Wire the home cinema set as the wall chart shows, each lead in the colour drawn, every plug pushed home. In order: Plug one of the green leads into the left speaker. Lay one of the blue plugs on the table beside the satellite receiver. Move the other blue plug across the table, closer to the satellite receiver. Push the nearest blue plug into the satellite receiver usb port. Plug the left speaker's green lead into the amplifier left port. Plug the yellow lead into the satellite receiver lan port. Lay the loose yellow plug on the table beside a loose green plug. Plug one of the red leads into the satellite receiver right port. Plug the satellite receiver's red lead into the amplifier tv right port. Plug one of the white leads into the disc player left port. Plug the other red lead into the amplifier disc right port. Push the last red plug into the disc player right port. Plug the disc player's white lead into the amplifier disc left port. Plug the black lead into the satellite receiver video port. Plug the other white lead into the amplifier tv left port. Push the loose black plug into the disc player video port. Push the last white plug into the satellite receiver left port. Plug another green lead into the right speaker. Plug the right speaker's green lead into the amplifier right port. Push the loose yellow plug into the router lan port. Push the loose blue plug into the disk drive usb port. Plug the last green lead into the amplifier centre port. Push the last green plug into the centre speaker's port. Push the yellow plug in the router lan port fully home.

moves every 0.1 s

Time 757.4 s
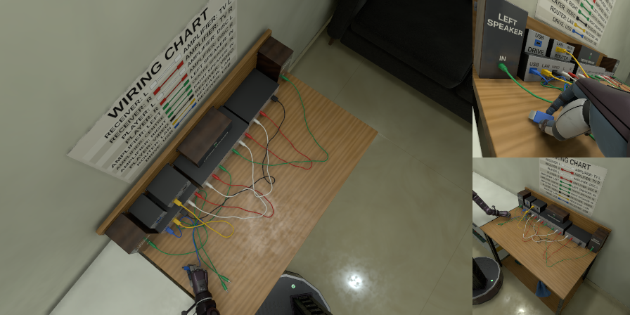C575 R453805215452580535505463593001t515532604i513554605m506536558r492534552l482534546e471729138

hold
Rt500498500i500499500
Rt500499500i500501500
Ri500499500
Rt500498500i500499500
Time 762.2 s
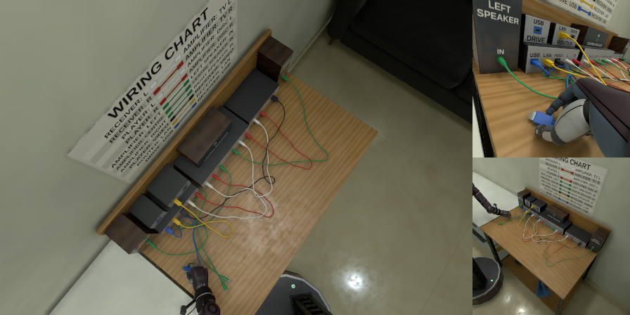C575 R454805215451585517505483598011t515523605i513555606m505537557r492535551l482534546e469721145

Rt500500501
Rt500501500
Rt500502500
Rt499503499
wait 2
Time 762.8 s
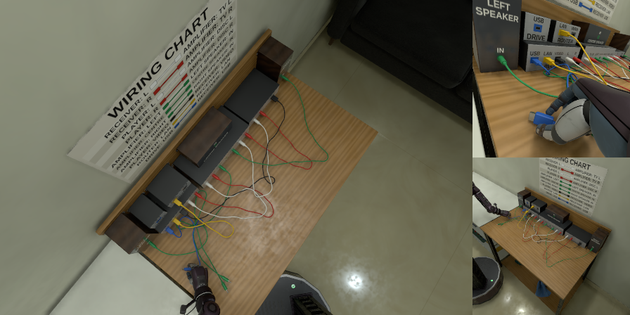C575 R454805215451586516505484599008t514526605i513555606m505537557r492535551l482534546e469719146

Rt500501500
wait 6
R501497500
R501495501501500500500
R501496500505499500500e501504494
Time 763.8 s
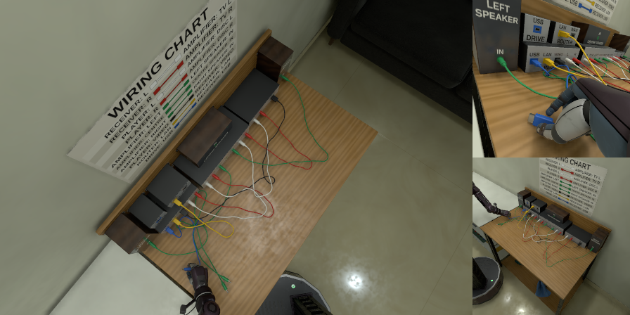C575 R454804216451586517505484599007t514526605i513555606m505537557r492535551l482534546e469719146

R501498498510498500500e502512486
R500500497513498500500e503518482
R501500497513498500500e504521483
R501501496512499500500e505520482
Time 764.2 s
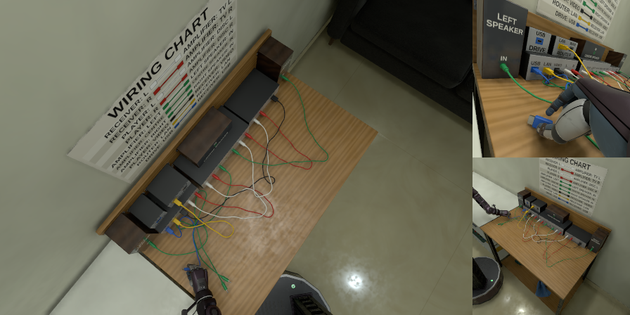C575 R454803215451582529502468595007t514526605i513555606m505537557r492535551l482534546e470725140

R501501495511500500500e506518482
R501503494507500500500e505514487
R501504495503500500500e503509493
Re501504498
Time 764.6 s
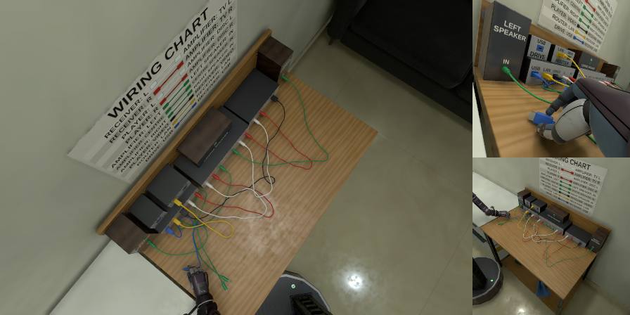C575 R454804214451578538502458591008t514526605i513556606m505537557r492535551l482534546e472731134

hold
R500501499i500499500
hold
Ri500499500
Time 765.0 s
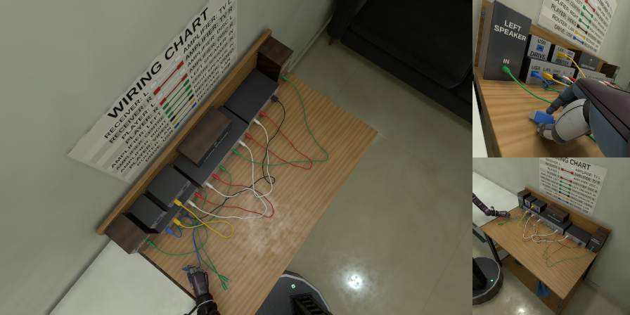C575 R454805214451578538502457590008t514526605i513557607m505537557r492535551l482534546e472731134

Rt500502500
Ri500499500
hold
Ri500499500
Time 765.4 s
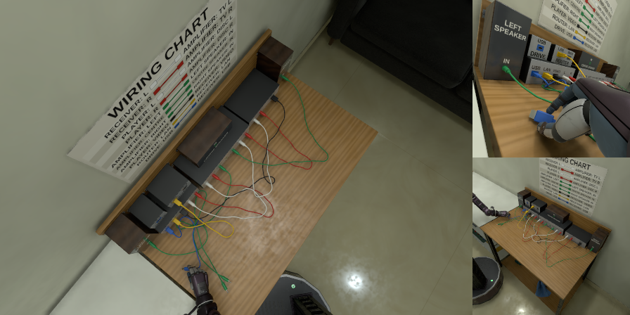C575 R454805214451578538502458591007t515528605i513558607m505537557r492535551l482534546e472731134

Ri500499500
hold
Ri500499500
Ri500499500
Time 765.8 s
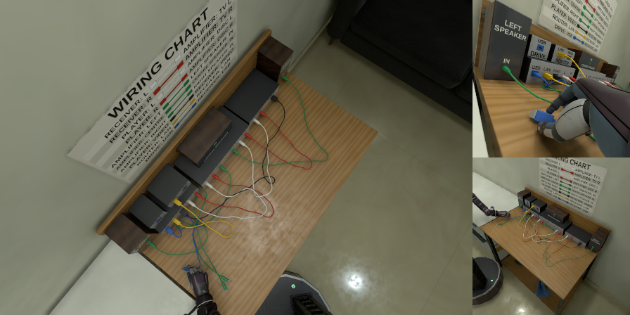C575 R454805214451578538502458591007t515528605i513559607m505537557r492535551l482534546e472731134

hold
Ri500499500
hold
hold
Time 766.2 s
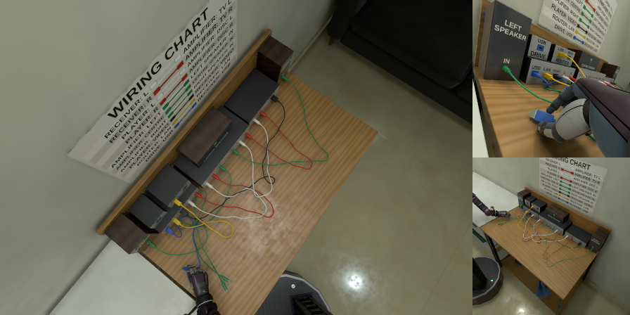C575 R454805214451578538502458591007t515528605i513559607m505537557r492535551l482534546e472731134

Rt500503500i500499500
hold
Rt500503500i500499500
Ri500499500
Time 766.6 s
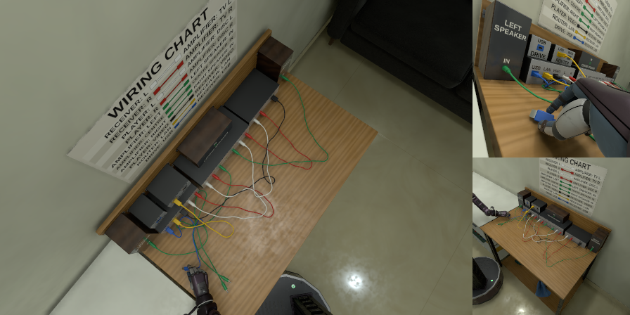C575 R454805214451578538502458591005t515531605i513559607m505537557r492535551l482534546e472731134

Ri500499500
Ri500499500
Ri500499500
Ri500499500
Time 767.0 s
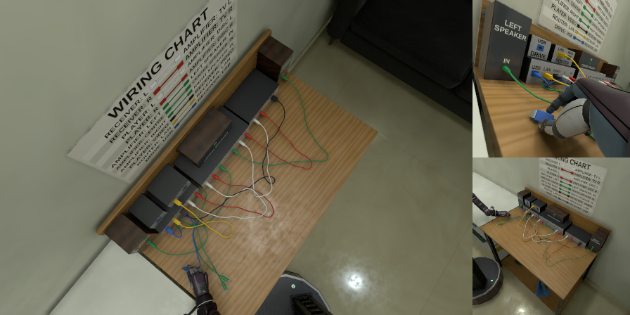C575 R454805214451578538502458591004t515531605i512559608m505537557r492535551l482534546e472731134

Ri500499500
Ri500499500
Ri500499500
Ri500499500
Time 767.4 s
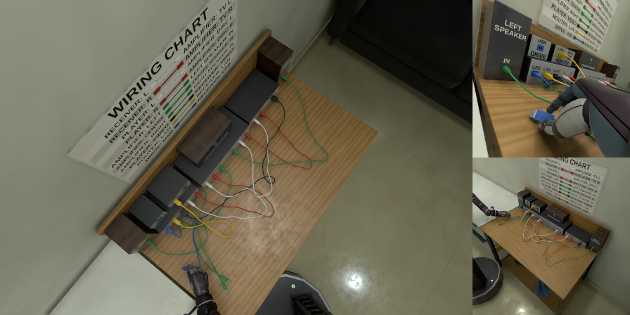C575 R454805214451578538502458591004t515531605i512560608m505537557r492535551l482534546e472731134

R501500499501500500500i500499500
R501501499507500500500i500499500
R501503498512500500500i500499500e504518493
R502502499i500500499
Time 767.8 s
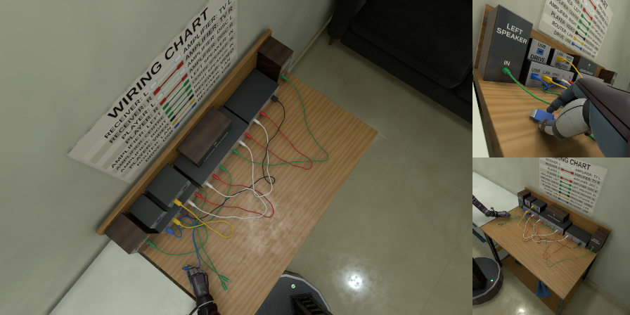C575 R454805213451575545502450586004t515532605i512560608m505537557r492535551l482534546e473736132

R501502501501500500500i500499500
R501501503495500500500t498499500i500499500
R501500503493500500500t497498500
R501500502495500500500t496498500i500499500
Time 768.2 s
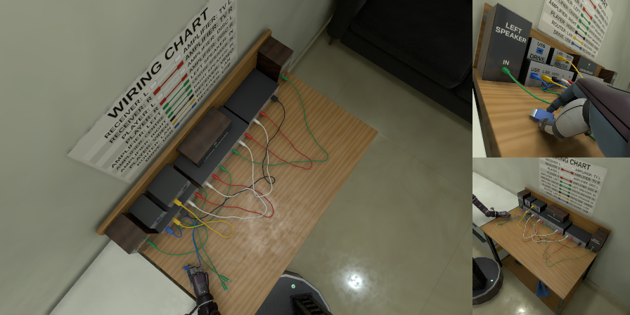C575 R454806214451576542502453588003t515533604i512560608m505537557r492535551l482534546e472734134

Rt495498500
R501501500i500499500
Ri500499500
Ri500499500
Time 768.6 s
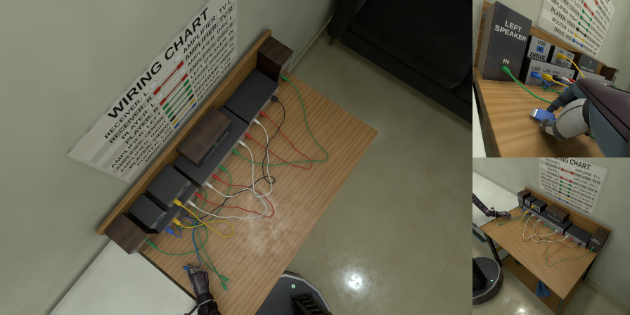C575 R454806214450577540502454589003t514533604i512561608m505537557r492535551l482534546e472733135

Rt496498500i500499500
R501501501499500500500i500499500
R501501501498500500500i500499500
R500501502496500500500t496499501i500499500e497495504
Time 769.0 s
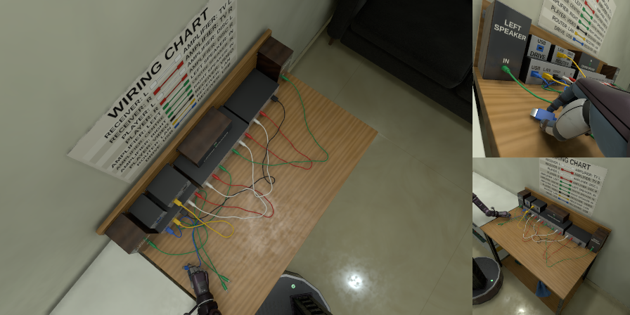C575 R454806214450578539502456590003t514533603i512561608m505537557r492535551l482534546e471733136

R500501503493500500500i500499500
R501501504491500500500t496498501e496491510
R501502504490500499500i500499500e496490511
R501502503491501499500e496490514
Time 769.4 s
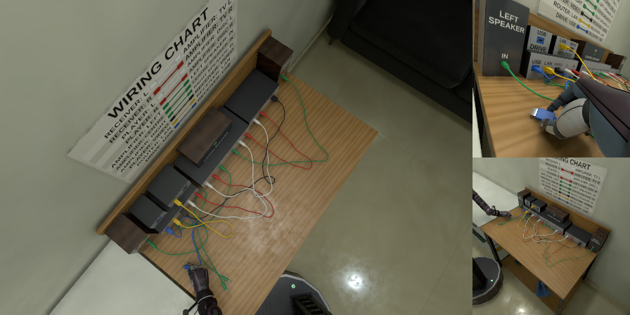C575 R454806215450582528502468595003t513534604i512562608m505537557r492535551l482534546e470728139

hold
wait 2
R500502501500500500500i500499500
Rt496498500
R500502501499500500500
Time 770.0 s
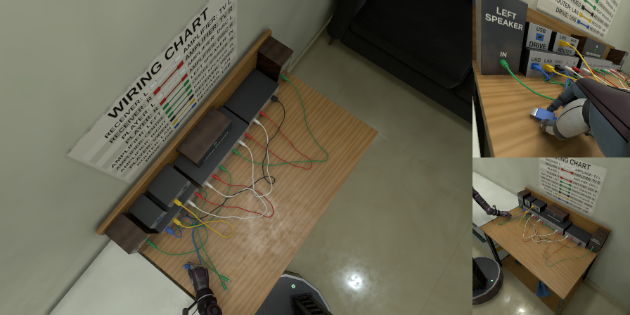C575 R454806216450583526502471596003t513533604i512562608m505537557r492535551l482534546e469726142

R500502501494500500500i500499500e498495508
R500501502489500500500i500499500
R500501502488500500500i500499500e496483521
R500501502488500500500i500499500e497485520
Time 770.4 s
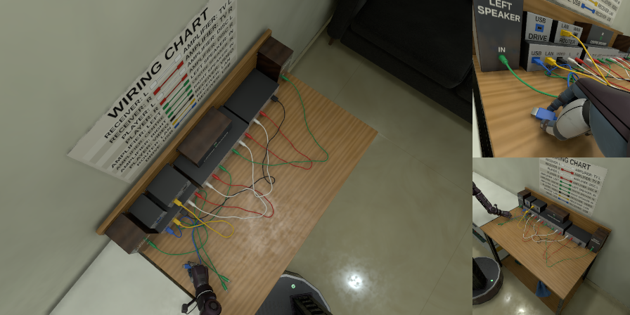C575 R454806216450585514502485599003t513534604i512562608m505537557r492535551l482534546e468721148

R500501502490500500500
R501501501492500500500i500499500e499491517
R501501500495500500500
Ri500499500
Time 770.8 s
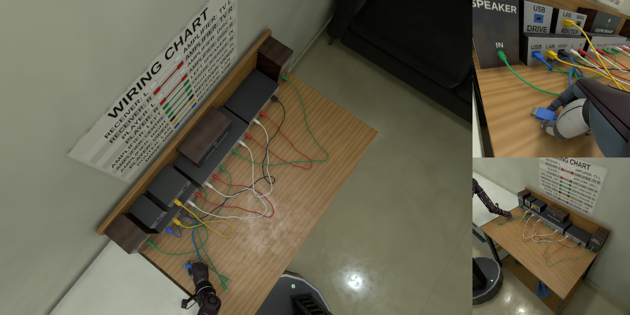C575 R454806216450586506502495600004t512533604i512562608m505537557r492535551l482534546e468717154

Ri500499500
Ri500501500
Rt500501501i501485498m500499505r500499504l501499504
R501501500501500500500i501483497
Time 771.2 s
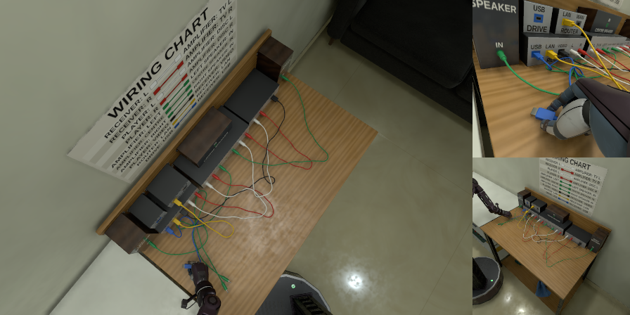C575 R454806216450586506502495600002t512533604i512559608m505536560r492534553l482533548e468716154

R500501501502500500500t501499500i502482497
R500501502503499500500t500502498i502483496m500501500r500500499l500500499e499505499
R499501502503499500500m500500498r500500498e499505500
R500501501503500499500m500500497l500500498e499503499
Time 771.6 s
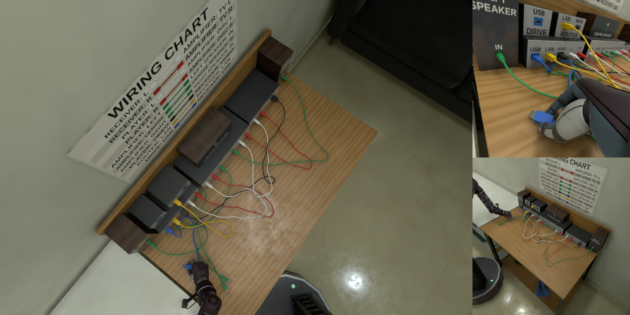C575 R454806218450586509502491600005t513527605i512553607m505537560r492534553l482533548e468718154

R500502501503500500500r500500498l500500498e499504499
R500502501502500500500e499504499
Re500504499
hold
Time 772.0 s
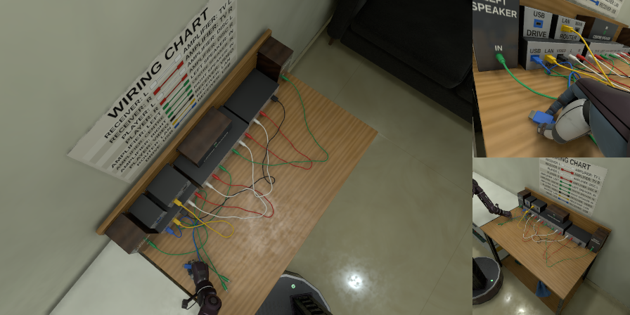C575 R454806218450586510502489599005t514527605i513552607m505536559r492534552l482533547e467718153

Rt498509498m500500498r500501499l500501499
hold
hold
R500501500
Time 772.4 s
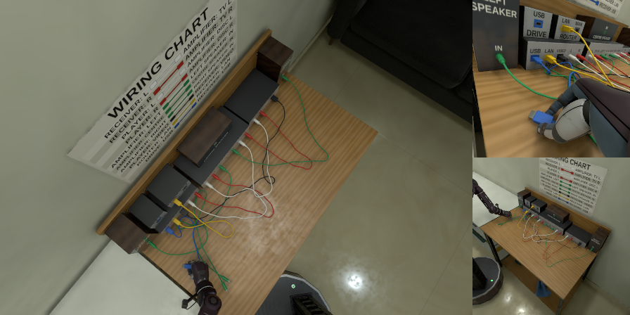C575 R454805218450586510502489599005t514527605i513552607m505537557r492535551l482534546e467718153

R500499500t498513496i502486496
R500496500t499519493i503481494m500500499r500500499l500500499e500495501
R500493500t501524491i504480493m500500498r500500498l500500498e501493502
R501490499t502518494i503484495e502489502
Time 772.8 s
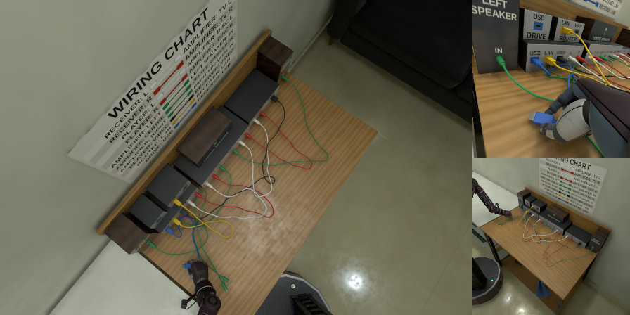C575 R454804218450586511502489599003t511529604i515553607m505537556r492535550l482534545e468716154

R501487499t501511497i501487496m500500498r500500498l500501498e503486502
R501486499t503510497m500501498r499501498l500501499e503484503
R501487500t504512496m500501499e503485504
R500491499e503491502
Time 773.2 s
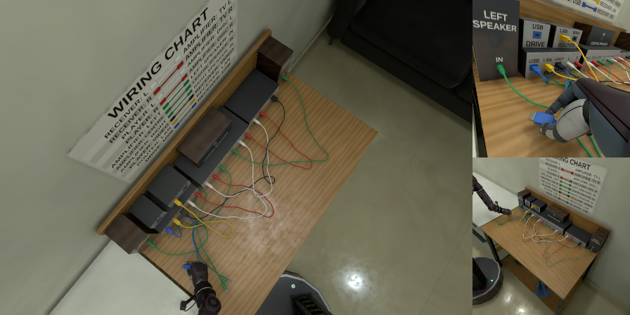C575 R454798218450586511502489599004t511528605i512553607m505537554r491536548l481535543e469710155

Re501497501
hold
hold
R501500500
hold
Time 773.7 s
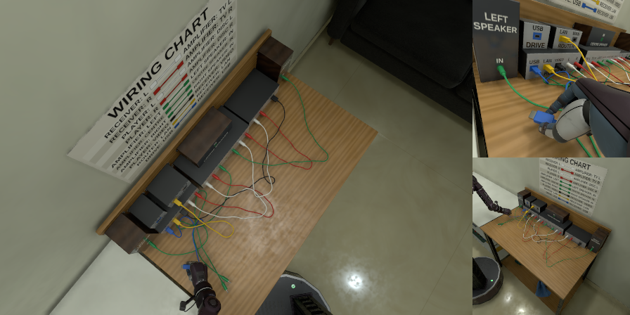C575 R453798218450586511502489599004t512529604i512553607m505538554r491536548l481535543e469709155

R501494499500501500500
R501485499500503500500e506483500
R501475502500506500500e511471505
R501467509498510500500e515463508
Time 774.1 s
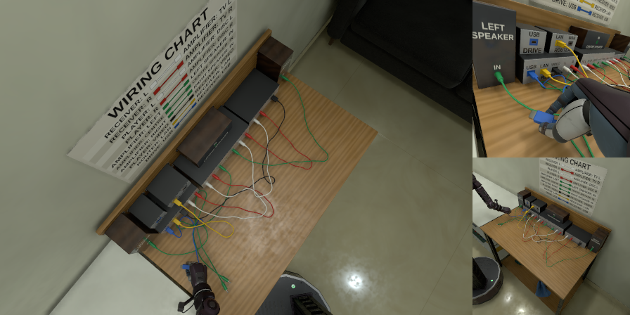C575 R454792219451586513506489599004t512529604i512553607m505538554r491536548l481535543e472702155

R500465517497514501500e516465508
R499467525498517501500e513474507
R496474530497518500500
R491481533497518501500
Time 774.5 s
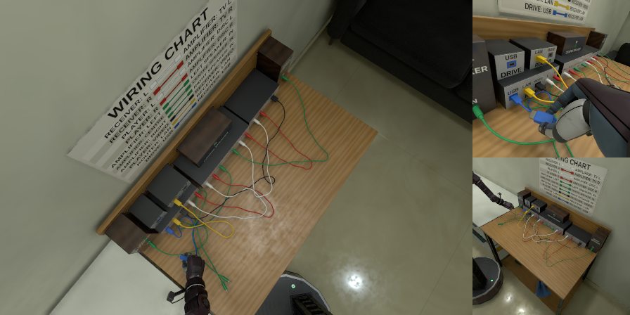C575 R453779229454587520530494595004t513529604i512553607m505538554r491536548l481535543e477692158

R486488535497518502500t501514496i503485496m500500499
R482494536497518502500t501516494i503483495
R478498536498517501500t501518494i503482495e480547506
R475501535499515501500t502520492i503480494e484540519
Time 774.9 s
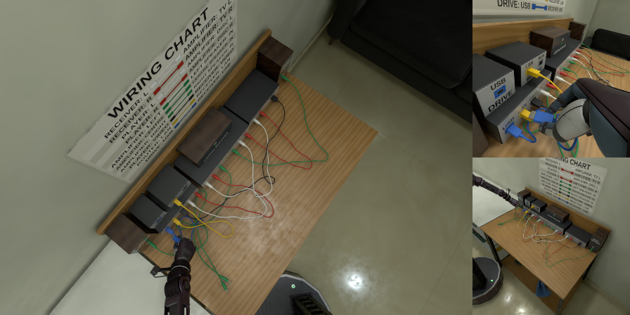C575 R445776245458587527553499585004t512529604i513554607m505538553r491536548l481535543e470707156

R477503531499512501500t502522491i502478493e489532524
R480504521t503521491i502476492e493524521
R486503512t503519492e496516515
Re499505506
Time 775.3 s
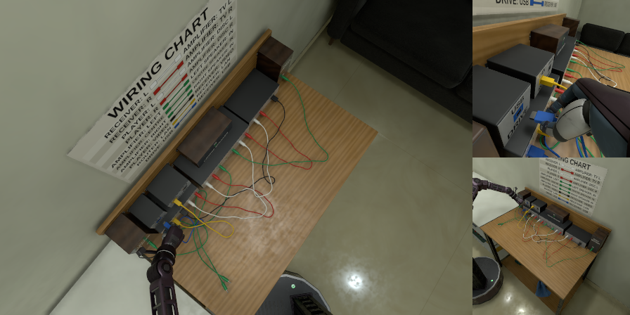C575 R436778256461587531562500578002t512531604i512555608m505538553r491536548l481535543e466718165

hold
R501499499t502514495i503481494r500501499l500500499
Rt501509497i502484495
hold
